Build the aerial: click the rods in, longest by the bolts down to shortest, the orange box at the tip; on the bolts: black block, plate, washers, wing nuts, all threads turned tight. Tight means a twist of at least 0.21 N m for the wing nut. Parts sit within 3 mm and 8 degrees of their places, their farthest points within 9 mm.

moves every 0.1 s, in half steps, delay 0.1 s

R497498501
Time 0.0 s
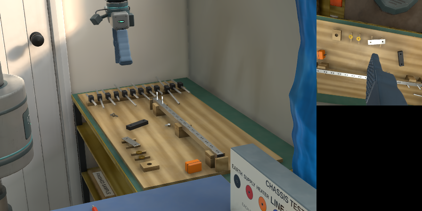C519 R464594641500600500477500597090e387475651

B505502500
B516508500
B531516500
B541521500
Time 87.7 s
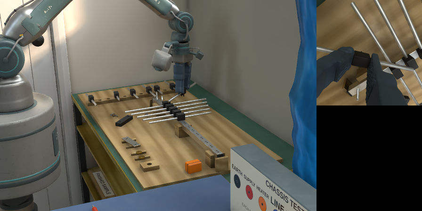C519 R510644718496600493450492414026e439526697

R494486386500542500500
R494488386500542500500
R495486384497542501500
R495486384497540501500
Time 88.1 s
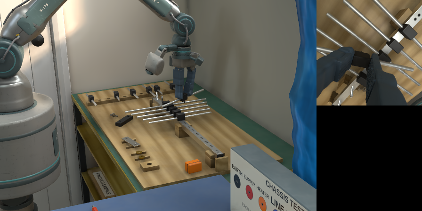C519 R509641692494600495425492435026e438521684

R494488386499540502500
R494494390500540500500
R495500403498536499500
R494518436498524499500
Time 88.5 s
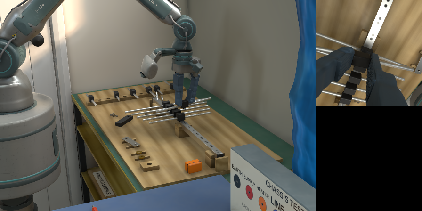C519 R508640669492600497409491458026e438519673

R495532471
R499528494
hold
R499496502500500500500
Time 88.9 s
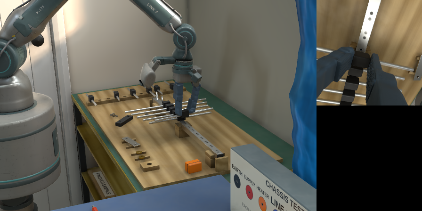C519 R508645663492600497407491465026e440521668

hold
hold
R496510502498502503500
R495520504497502505500
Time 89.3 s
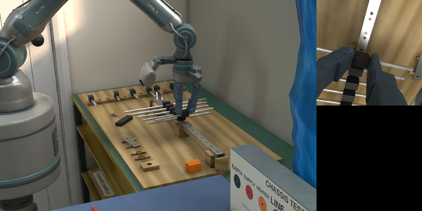C519 R508645663491600497407491465026e440521668

R495522504
R498518503
R497518501
R494526501
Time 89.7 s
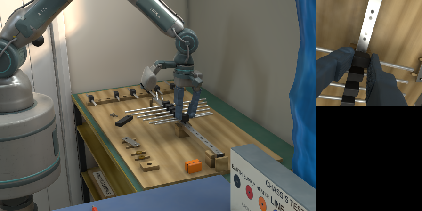C519 R508650663489599496407488466026e442524669

R494526501
R494530501
R494532501
R494530501
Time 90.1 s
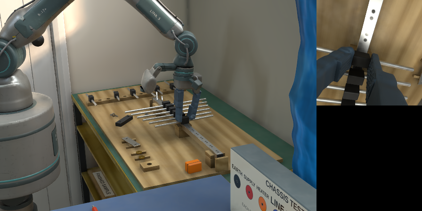C519 R508651663490599496406489466026e443525669

R494520501
R494508501
R494498501
R496488502
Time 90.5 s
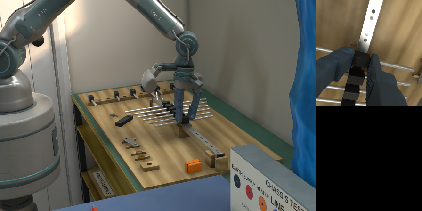C519 R508651663489599496407488466026e443526669

hold
R496488502
hold
hold
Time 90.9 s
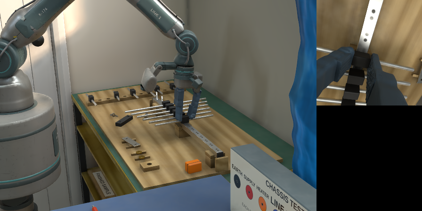C519 R508650663489599495407488466026e443525669

R497498501
R497502501500500500511
hold
hold
hold
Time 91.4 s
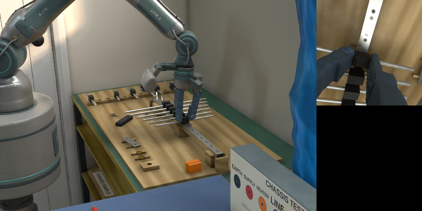C519 R508651663489599496407488466027e443525669

R499496502
R498478503500498500500
R497458512500496500500
R496458545501484498500
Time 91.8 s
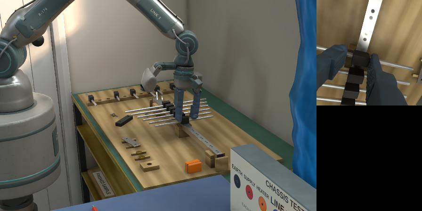C519 R508650663489599496407488466037e442524669

R495474580503470499500
R495492605503460499500
R495498609503458499500
R495502609503460499500
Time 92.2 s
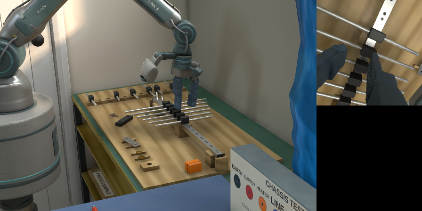C519 R508644676491599495414489450037e439521676

R495502609504460498500
R495504609504460498500
R495502609502458497500
R496502608501458498500
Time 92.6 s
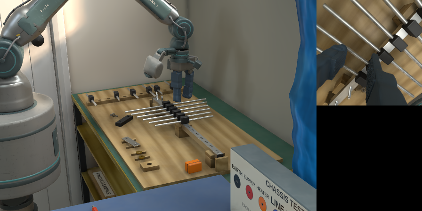C519 R507645696493600494429491430037e439522687

R493502608503460499500
R494504607503460499500
R494504607503460499500
R496502608501458498500
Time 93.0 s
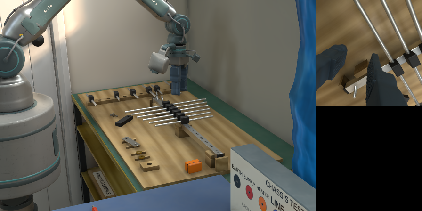C519 R507646718495600493452492413037e438525698

R495504609501460498500
R496502608501460498500
R494504607501460498500
R495502605501458498500
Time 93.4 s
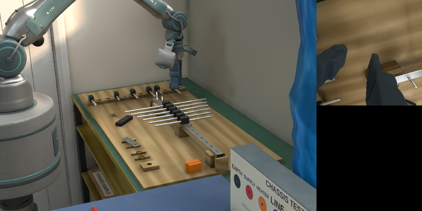C519 R506647742498600492482492402037e437531710

R494502607500458500500
R495502605500460500500
R497504606500460500500
R496506603501462498500
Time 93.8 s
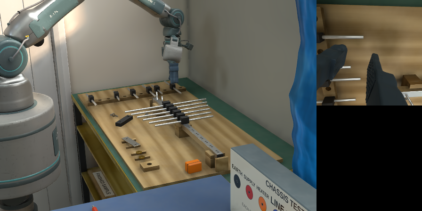C519 R505648764500600491511491401037e436539722

R496512593501464498500
R495524562501476498500
R497532527500488500500
R499524504
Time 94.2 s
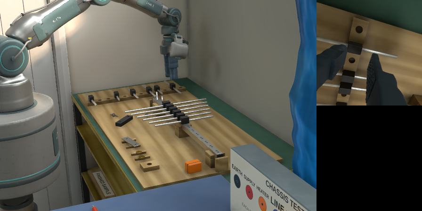C519 R505651782503600491534490406037e436550732

R498508499503500499500
hold
R498496496
hold
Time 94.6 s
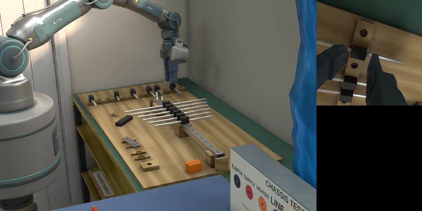C519 R505654783503600492535491407037e436552733

R501504498
R500514500
R499524502501500498500
R498526503
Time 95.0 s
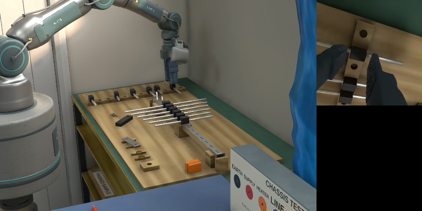C519 R505655783503600492535491407037e437553733

R496518502
R497508501
hold
hold
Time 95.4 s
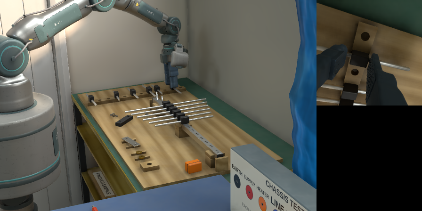C519 R505660784504600492535491407037e437555734

R498502499500500500490
R497502498500500500490
R497502498500500500490
R498502496500500500490
R498502496500500500490
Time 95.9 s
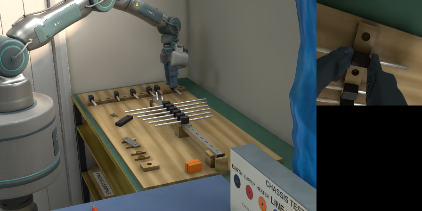C519 R505660784504600492535491407027e437555734

R498502496500500500490
R498502496500500500490
hold
hold
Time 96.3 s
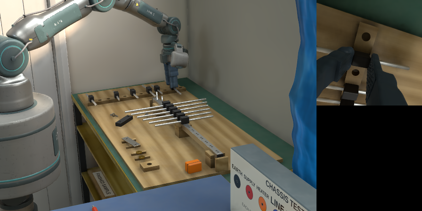C519 R505660785504600493535492407026e437555734

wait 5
R498482496
R498458492500502500500
R500432474500510500500
R501424448500518500500
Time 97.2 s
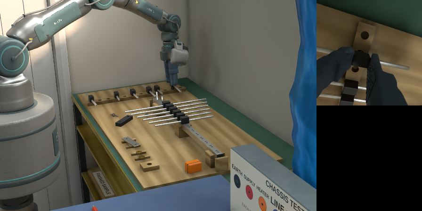C519 R505655784504600492534492406026e436553733

R503444416500528500500
R505470395499534502500
R504488385499538502500
R504488385499540502500
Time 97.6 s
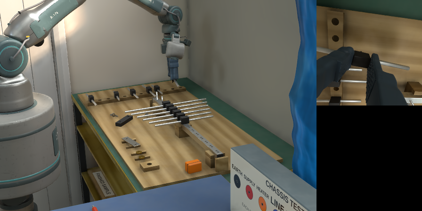C519 R506646767502600492515492401026e435540724

R504488385500540500500
R504488385499540502500
R504488385499538502500
R504488385497538501500
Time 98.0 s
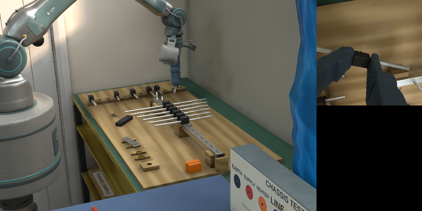C519 R507645747500600492490492401026e436531712

R504490385498538499500
R504490385498540499500
R506488386500540500500
R504488385499540502500
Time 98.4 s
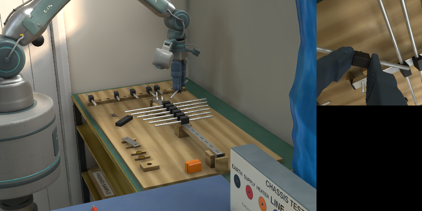C519 R508643722497600492460492409026e437525700

R504488385499538502500
R504490385497538501500
R505490388498538499500
R505490388500540500500
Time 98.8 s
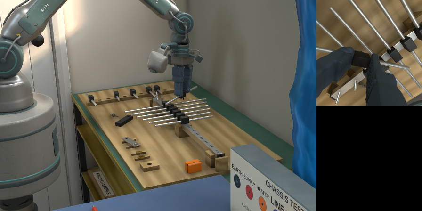C519 R509641699495600493437491423026e437521689

R503490387500540500500
R504490385499540502500
R505490388497538501500
R505490391498538499500
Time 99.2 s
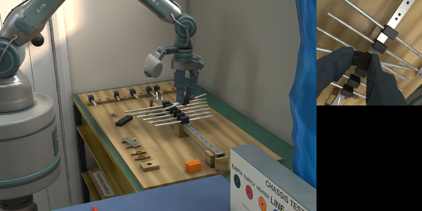C519 R510640676493600496418491443026e438520677

R504498397498536499500
R503506408500532500500
R501522441499520502500
R500530474498510499500
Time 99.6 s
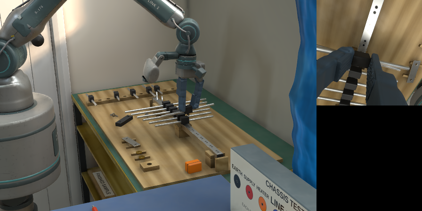C519 R511641656492600498407491464026e439521666

R498524496
R496508502498500499500
hold
hold
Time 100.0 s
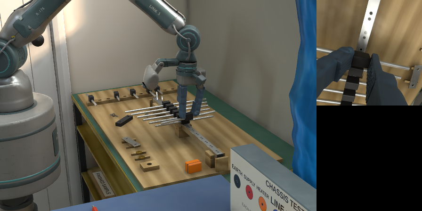C519 R511645655492600497406491466026e441523664

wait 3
R499496504
R498496506
hold
hold
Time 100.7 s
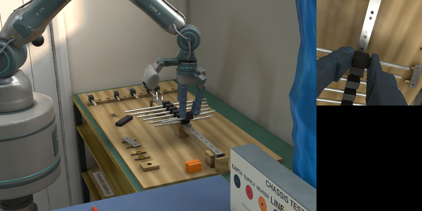C519 R511645655492600497406491466026e441523664

hold
R498510499498500503500
R498520499497500508500
R497526501
R497520501
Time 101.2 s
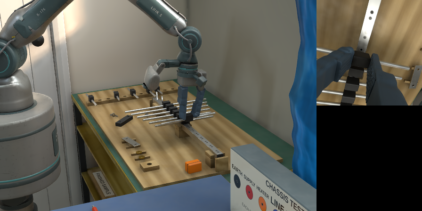C519 R511646655490599496407490466026e443525665

R496520499
R496524499
R497526501
R496530499499500502500
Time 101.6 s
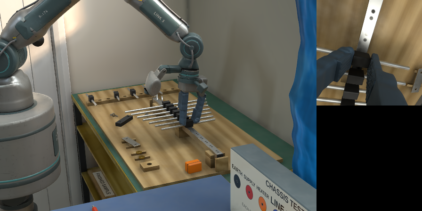C519 R511651655489599496407488466026e445528664

R496532499
hold
R496522499
R496510499
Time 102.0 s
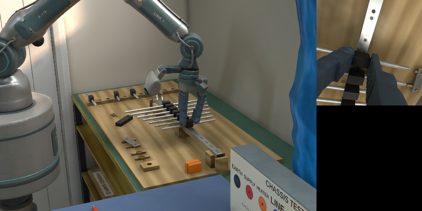C519 R511651655488599496407488466026e446529665

R497498501
R497490501
R497488501
hold
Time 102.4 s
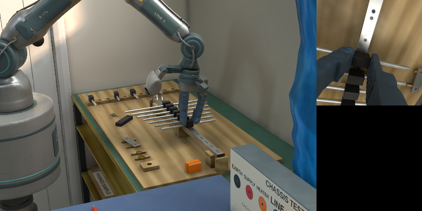C519 R511651655488599495407487466026e445528665

hold
hold
hold
R497498501
R497502501500500500511
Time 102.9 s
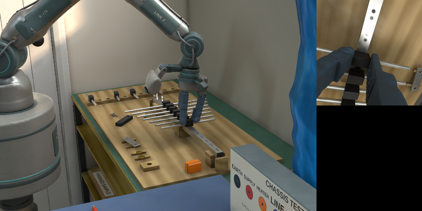C519 R511650655488599495407487466026e445527665

R497504501
hold
hold
R498498503
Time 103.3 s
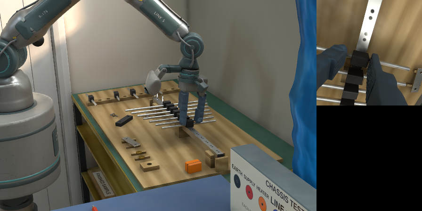C519 R511651655488599495407487466037e445528665

R498480503
R496460509500496500500
R487452537501486498500
R477462574503474499500
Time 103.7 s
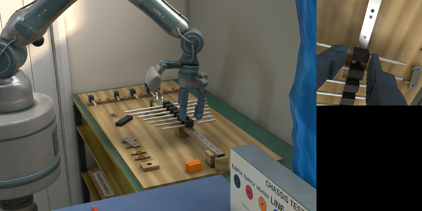C519 R511647655488599495407487465037e444526665

R473478599503464499500
R471490605503460499500
R470496607504460498500
R468498606504460498500
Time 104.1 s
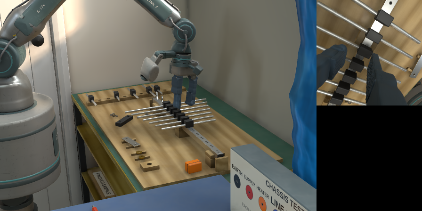C519 R506643675490599494419489443037e438520674

R470498607504460498500
R470498607503460499500
R470498607503462499500
R471496605503462499500
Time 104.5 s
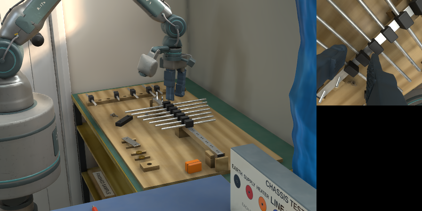C519 R501643694493600493435490424037e434517684

R469498604503460499500
R469498604503460499500
R469498604503460499500
R471498605503460499500
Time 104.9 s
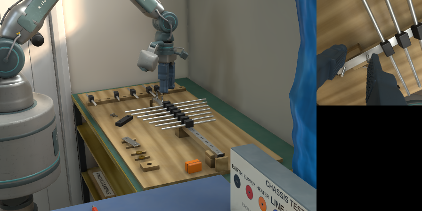C519 R495643717496600493461491408037e431517695

R471498605501460498500
R471498605501460498500
R470498603501460498500
R470498603503462499500
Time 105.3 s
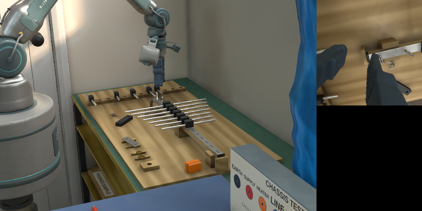C519 R489643739499600492489492401037e427518706

R470498603501462498500
R472498604500460500500
R470500603500460500500
R473508599500462500500
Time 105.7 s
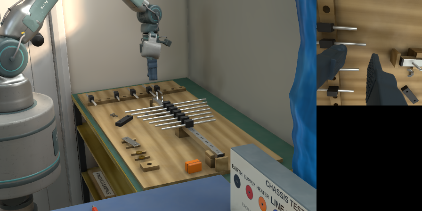C519 R484643760501600491516491402037e424522717

R476526576500472500500
R484546549501482498500
R492552519503490499500
R497544505
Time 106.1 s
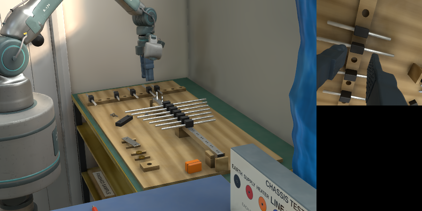C519 R480649774503600491533490406037e422528727

R499524497
R499510497
hold
hold
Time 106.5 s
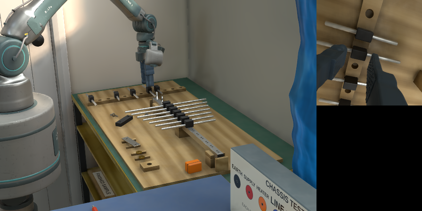C519 R480655775503600492535491407037e424531728

hold
hold
hold
R499496494
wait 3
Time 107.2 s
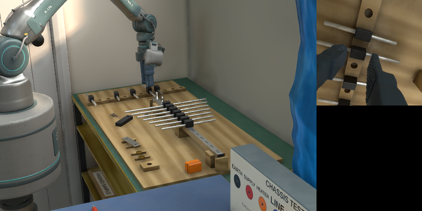C519 R480654774503600492534491407037e424531728

R500510500
R501522503
R498530503
R498524503
R497514501
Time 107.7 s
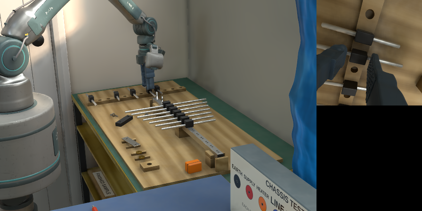C519 R480658775503600492534491407037e425534730

hold
R498504499500500500490
R498502499500500500490
R498502499500500500490
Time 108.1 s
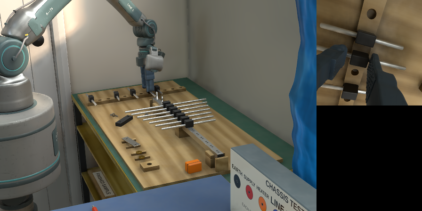C519 R480660775503600492534491407037e426535730

R498504496500500500490
R498502496500500500490
R498502496500500500490
hold
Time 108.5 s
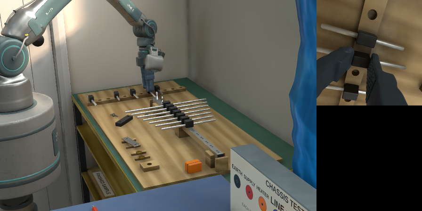C519 R480660776503600492534492406026e426535730

hold
R498482496
R498456496
R500420493500502500500
R501400484500504500500
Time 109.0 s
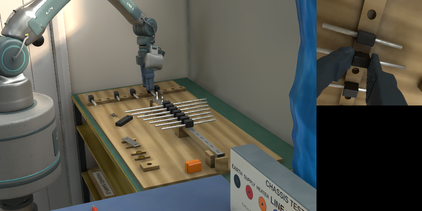C519 R480657775503600492534491407026e425533729

R510402459500514500500
R516420432499524502500
R524454406499532502500
R527478393499536502500
